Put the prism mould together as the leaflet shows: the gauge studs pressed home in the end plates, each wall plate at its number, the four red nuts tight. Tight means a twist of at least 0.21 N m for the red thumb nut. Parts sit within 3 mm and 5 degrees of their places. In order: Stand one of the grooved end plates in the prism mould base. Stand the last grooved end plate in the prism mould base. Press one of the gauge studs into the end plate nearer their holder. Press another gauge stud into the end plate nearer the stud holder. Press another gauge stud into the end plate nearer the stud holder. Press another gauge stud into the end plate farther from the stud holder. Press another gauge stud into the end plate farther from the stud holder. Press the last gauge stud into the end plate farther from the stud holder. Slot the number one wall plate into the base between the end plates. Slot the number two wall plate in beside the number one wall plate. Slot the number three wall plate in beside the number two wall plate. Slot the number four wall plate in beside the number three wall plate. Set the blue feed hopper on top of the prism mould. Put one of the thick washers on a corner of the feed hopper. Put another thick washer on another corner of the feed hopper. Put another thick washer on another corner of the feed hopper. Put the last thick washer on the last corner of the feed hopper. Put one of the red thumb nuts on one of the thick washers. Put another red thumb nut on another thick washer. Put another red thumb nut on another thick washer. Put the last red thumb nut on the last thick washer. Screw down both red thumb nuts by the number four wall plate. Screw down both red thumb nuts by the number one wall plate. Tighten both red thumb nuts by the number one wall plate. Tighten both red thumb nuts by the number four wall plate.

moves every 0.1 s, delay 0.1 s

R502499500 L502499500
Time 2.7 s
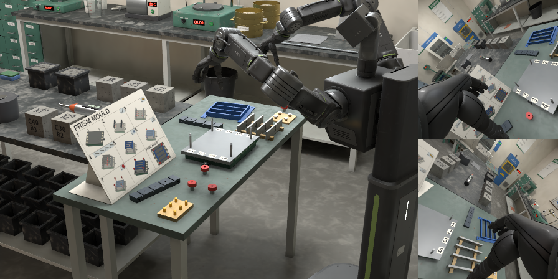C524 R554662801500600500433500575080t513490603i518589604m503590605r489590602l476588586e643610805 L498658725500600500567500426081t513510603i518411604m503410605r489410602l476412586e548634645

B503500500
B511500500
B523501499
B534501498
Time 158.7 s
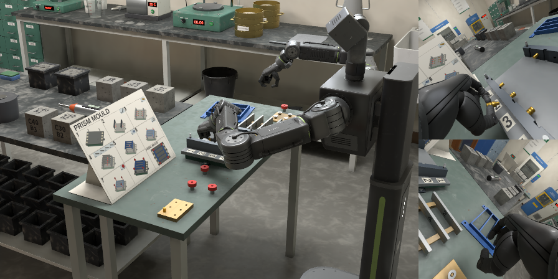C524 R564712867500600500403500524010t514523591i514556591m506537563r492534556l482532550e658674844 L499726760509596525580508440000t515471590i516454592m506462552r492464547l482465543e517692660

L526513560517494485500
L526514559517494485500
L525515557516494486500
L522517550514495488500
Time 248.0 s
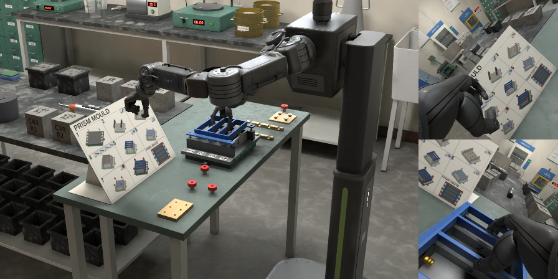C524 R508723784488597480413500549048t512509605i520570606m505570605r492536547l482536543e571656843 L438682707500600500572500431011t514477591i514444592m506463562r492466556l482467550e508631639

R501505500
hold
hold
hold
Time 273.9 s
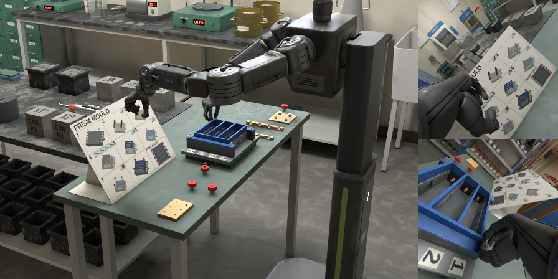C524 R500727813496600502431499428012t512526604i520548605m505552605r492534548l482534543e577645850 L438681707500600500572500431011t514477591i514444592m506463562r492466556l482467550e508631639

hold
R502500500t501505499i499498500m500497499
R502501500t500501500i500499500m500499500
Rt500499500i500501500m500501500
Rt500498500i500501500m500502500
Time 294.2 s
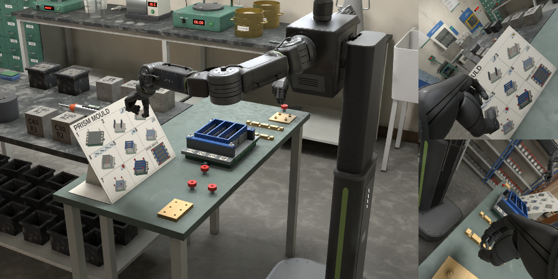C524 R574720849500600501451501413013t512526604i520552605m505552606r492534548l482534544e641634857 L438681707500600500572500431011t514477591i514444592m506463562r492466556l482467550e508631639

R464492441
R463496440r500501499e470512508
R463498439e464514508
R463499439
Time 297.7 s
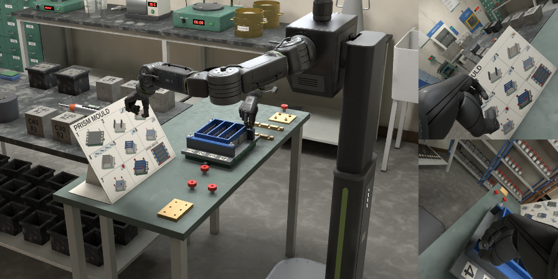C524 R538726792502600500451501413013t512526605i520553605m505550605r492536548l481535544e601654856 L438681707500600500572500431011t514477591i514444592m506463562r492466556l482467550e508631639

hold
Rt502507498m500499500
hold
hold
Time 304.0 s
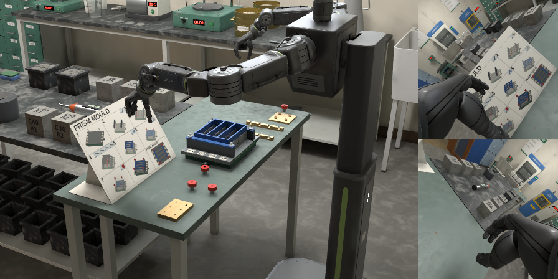C524 R536681884501600500403501524027t512519605i520559605m505560605r492534555l482533550e631630860 L438681707500600500572500431081t513510603i520411604m505413605r492466556l482467550e508631639

hold
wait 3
R501499499 L506504499500503500500t500497501i500504501m500501500
L513510498500506500500t500488502i500509501m500507500
L525521496500512500500t500483501i500514501m500512500
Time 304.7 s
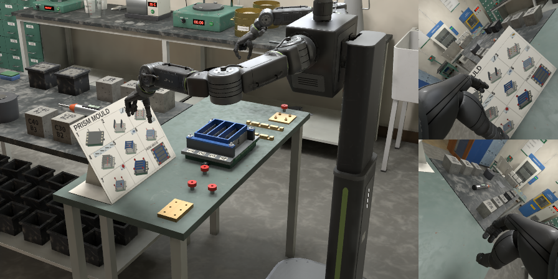C524 R536681884501600500403501524027t512519605i520559605m505560605r492534555l482533550e631630860 L438682707500600500571500429081t513509603i520413605m505411605r492466556l482467550e508631638

L534529495500516500500i500512500m500512500
L543537493500520500500t500489500i500511500m500512500
L547541493500523500500i500504500m500511500
L549543493500524500500i500505500m500505500
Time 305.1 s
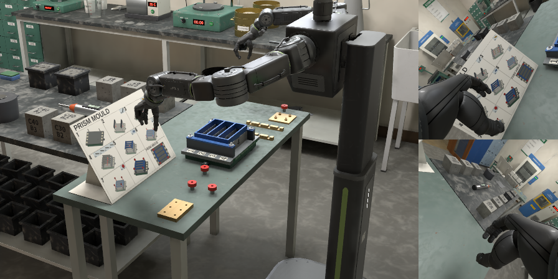C524 R536681884501600500403501524027t512519605i520559605m505560605r492534555l482533550e631630860 L449692706500600500557500418051t513492604i520429605m505427605r492466556l482467550e513631634

R500500499 L549543493500524500500t500498500i500500499m501500500
L549543493500524499500t500491499i500504500m500501500r500500499
L550544493500525499500t500499500i500501500m500502500r499500500
L550544493500525499500t500493499i500505500m500505499r500500499
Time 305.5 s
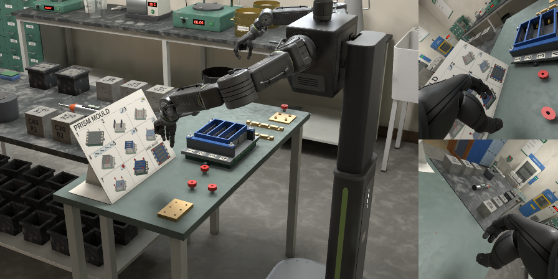C524 R536681884501600500403501524027t512519605i520559605m505560605r492534555l482533550e630630860 L465706704500600500532500405042t513485604i520432605m505430605r492466555l482467550e517632631

L550543492500524500500t500504500i500501500m500502500r500500501
L550543492500524500500i500499500r501500500
L550543493500524500500i500498500
L548542493500524500500
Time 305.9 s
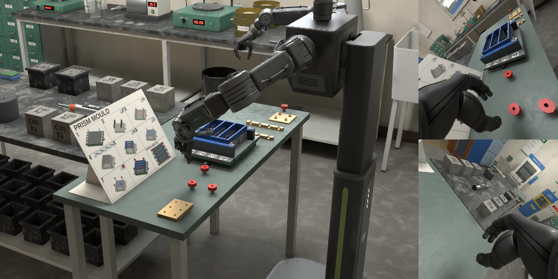C524 R536681884501600500403501524027t512519605i520559605m505560605r492534555l482533550e630630860 L482721701500600500504500400042t513487604i520433605m505433605r492466556l482467550e517634631

L544539494500522500500r499500500
L535531494500518500500
L526522496500513500500
L516512497
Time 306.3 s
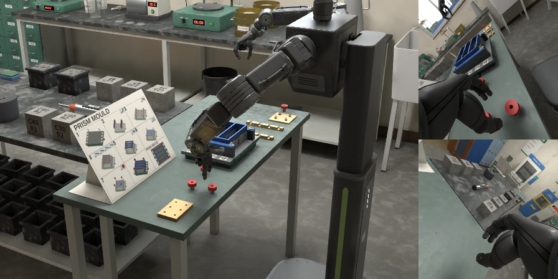C524 R536681884501600500403501524027t512519605i520559605m505560605r492534555l482533550e630630860 L495734700500600500480500402044t513489604i520432605m505433605r491466555l482467550e516638633

hold
hold
L501500500500501499500
hold
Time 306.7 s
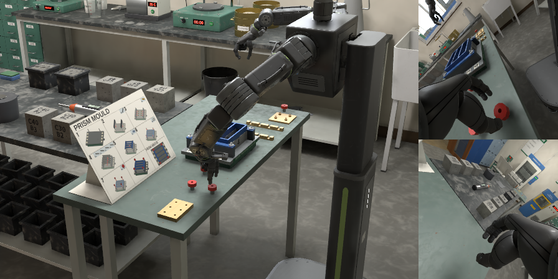C524 R536681884501600500403501524027t512519605i520559605m505560605r492534555l482533550e630630860 L498736699500600500476500403044t513489604i520432605m505433605r491466555l482467550e516639633

hold
hold
L501504499
L501510499
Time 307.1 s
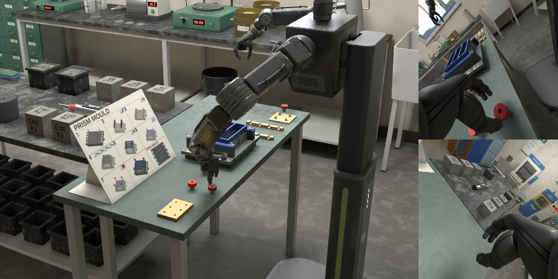C524 R536681884501600500403501524027t512519605i520559605m505560605r492534555l482533550e630630860 L498736699500600500475500403044t513489604i520432605m505433605r491466555l482467550e516639633

L500516499
L500519498501500501500t500497500i500503500m500503500
L500517499t500495500i500505500m500505500
L501513499i500505500m500505500
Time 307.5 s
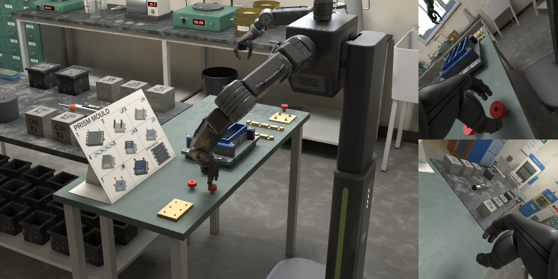C524 R536681884501600500403501524027t512519605i520559605m505560605r492534555l482533550e630630860 L498740699500600500475500403043t513488604i520433605m505433605r491466555l482467550e515642635

L501508499t500496500i500505500m500505500
Lt500496500i500505500m500505500
Lt500496500i500505500m500505500
Lt500496500i500505500m500505500
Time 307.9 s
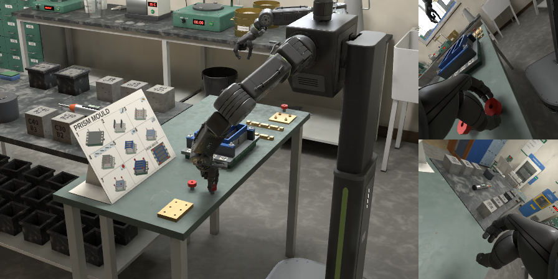C524 R536681884501600500403501524027t512519605i520559605m505560605r492534555l482533550e630630860 L498744699500600501475501403029t513482604i520440605m505441605r491466555l482467550e514644636

Lt500501500i500505500m500505500
Lt500497500i500501500m500501500
Lt501492498i499502499m500502498r500500498l500500499
Lt501486497i499503499m500503498l501500498
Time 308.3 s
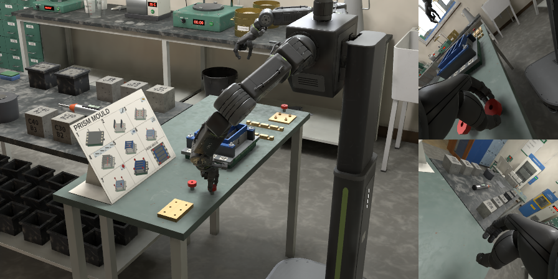C524 R536681884501600500403501524027t512519605i520559605m505560605r492534555l482533550e630630860 L498744699500600501475501403027t513483605i520443606m505443606r491466555l482467550e514644636

L500497500i499504499m500504498r500500497
L500493501500499500500i499506499m500506499l501499498
L499487507500498500500r500500498l501500498
L497481517500495500500i500507498m500507498r500500498l500500498
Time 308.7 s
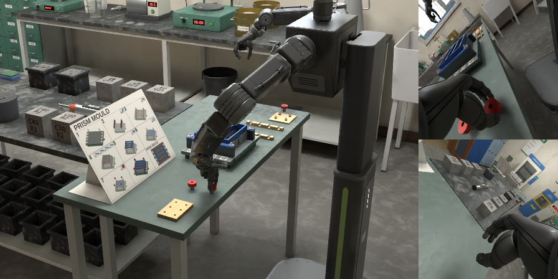C524 R536681884501600500403501524027t512519605i520559605m505560605r492534555l482533550e630630860 L498743699500600501476501403025t513480604i520442605m505443605r491466552l482467547e515643635

L493477530500492500500r500500498l500500498
L489476544500488500500
L486476554500486500500i499505499r500500498l500499498
L484476560501484500500e477506524
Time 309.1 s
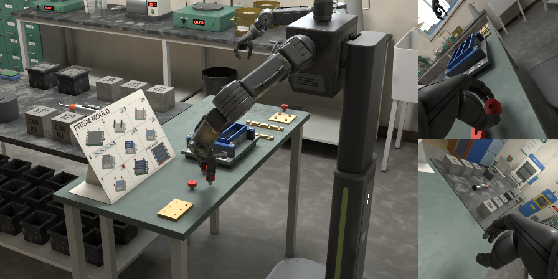C524 R536681883501600500403501524027t512519605i520559605m505560605r492534555l482533550e630630860 L495736710500600500485500401025t513480604i521443605m506443605r492466550l482467545e511643638

L484477563501483500500e476509528
L484477563501483500500m499506498r500499498l500499499e476511531
L484477563501483500500
L484477563501482500500
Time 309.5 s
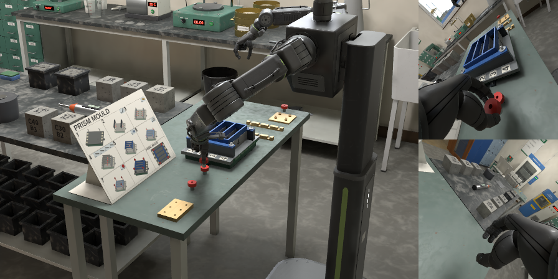C524 R536681884501600500403501524027t512519605i520559605m505560605r492534555l482533550e630630860 L490729730500600500504500400025t513480604i520443605m505443605r492466548l482465543e504646647

L483477563500482500500
L483478563500482501500
L483478562500483501500r500499499
L484478562501483501500
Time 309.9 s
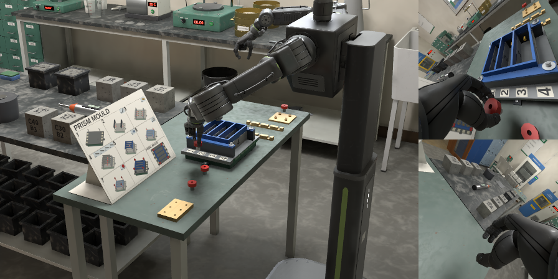C524 R536681884501600500403501524027t512519605i520559605m505560605r492534555l482533550e630630860 L484721751500600500523500403025t513480604i520443605m505443605r492466548l482465543e497652661

L485481557501484500500
L488487549501486500500
L491494536500489500500
L495500522
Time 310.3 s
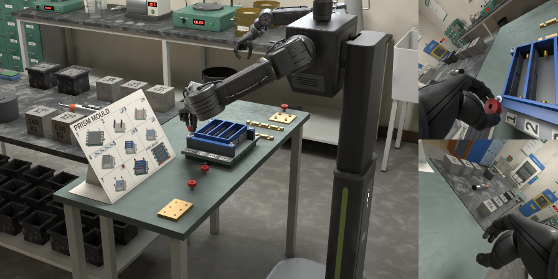C524 R536681884501600500403501524027t512519605i520559605m505560605r492534555l482533550e631630860 L479716770500600500539500408025t513480604i520443605m505443605r492465547l482465543e494657676

L498503510
L500502503
L500501500
hold
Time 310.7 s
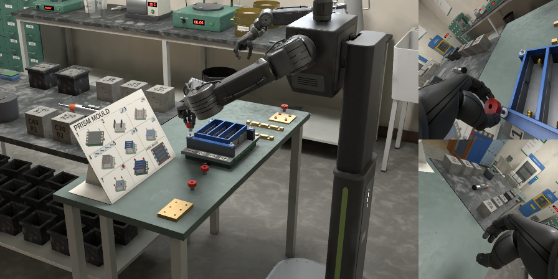C524 R536681884501600499403501524027t512519605i520559605m505560605r492534555l482533550e631630860 L478716775500600500543500410025t513480604i520443605m505443605r492465547l482465543e493658679

Lt499489498r500499500
hold
hold
hold
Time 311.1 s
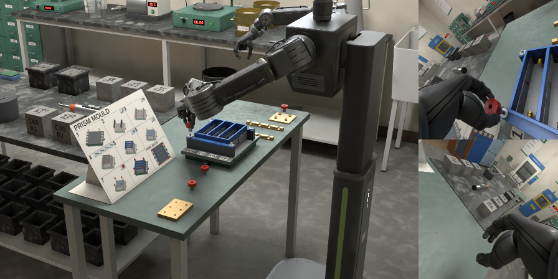C524 R536681884501600499403501524027t512519605i520559605m505560605r492534555l482533550e631630860 L478717775500600500543500410025t512480604i520443605m505443605r492464547l482465543e493658679

L501499498
hold
L500499498500499500500
hold
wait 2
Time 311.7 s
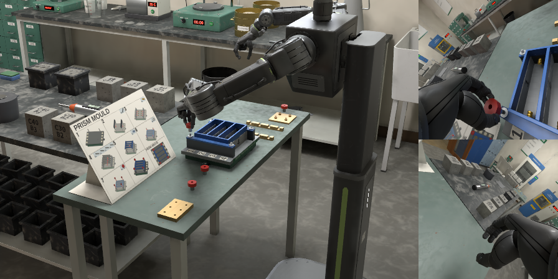C524 R536681884501600499403501524027t512519605i520559605m505560605r492534555l482533550e631630860 L478716774500600500544500410025t512481604i520443605m505443605r492464547l482465543e494658679

L501501499
L501502499
L501503499501500501500
L501504499
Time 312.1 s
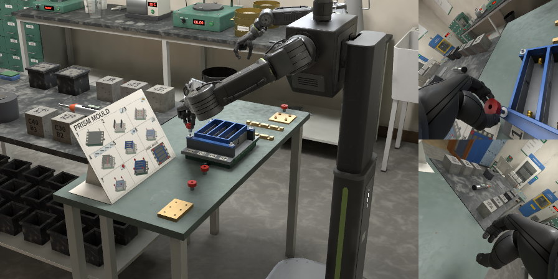C524 R536681884501600499403501524027t512519605i520559605m505560605r492534555l482533550e631630860 L478717774500600500544500410025t512481604i520443605m505443605r492464547l482465543e494659679

L501506499
L501507499t501488498m501506498
L501507499
L500506499
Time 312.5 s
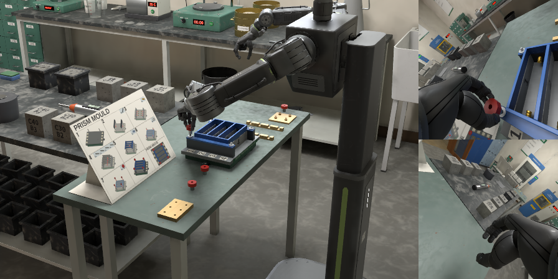C524 R536681884501600499403501524027t512519605i520559605m505560605r492534555l482533550e631630860 L478719775499600501544501410025t512480605i520443605m505443605r492464547l482465543e494660679

L500505499
L500504499
hold
hold
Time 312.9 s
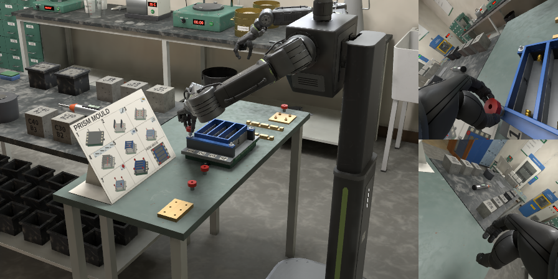C524 R536681884501600500403501524027t512519605i520559605m505560605r492534555l482533550e631630860 L478721775499600501544501410025t512480605i520443605m506443605r492464547l482465543e495661680

hold
L501502499500516500500t502485496i499507498m499507497
L501502498500531500500t503478493i498510497m499511496
L501502498500542500500t503477492i498511497
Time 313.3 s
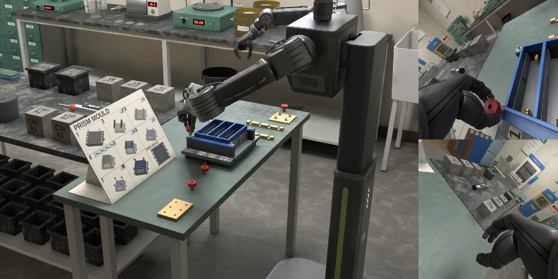C524 R536681884501600500403501524027t512519605i520559605m505560605r492534555l482533550e630630860 L478721775499600500531501405024t513480604i520444605m505443605r492464547l482465543e493658680

L500501498500545501500t502476492i498512497m500513496
L500501499500547501500
L500501499501545500500
L500501499501533500500
